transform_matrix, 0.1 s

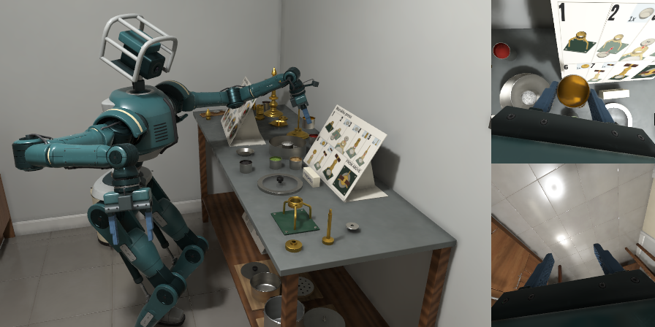R 300 -609 1002, 18 -28 -94, 94 34 7, 76. L 603 441 1017, 37 9 -93, 24 -97 1, 56. Base. Camera 825 -1462 1621, -24 89 -40, 97 26 0
right matrix: -0.303 0.936 0.177 0.300 0.896 0.344 -0.281 -0.609 -0.324 0.073 -0.943 1.002; gripper: 0.076
left matrix: 0.898 0.238 0.370 0.603 0.222 -0.971 0.085 0.441 0.379 0.006 -0.925 1.017; gripper: 0.056
base: 0.000 0.000 0.000

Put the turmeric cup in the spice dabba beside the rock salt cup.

right matrix: -0.303 0.936 0.177 0.300 0.896 0.343 -0.282 -0.609 -0.325 0.073 -0.943 1.002
left matrix: 0.865 0.355 0.356 0.585 0.330 -0.935 0.130 0.484 0.379 0.005 -0.926 0.992; gripper: 0.047
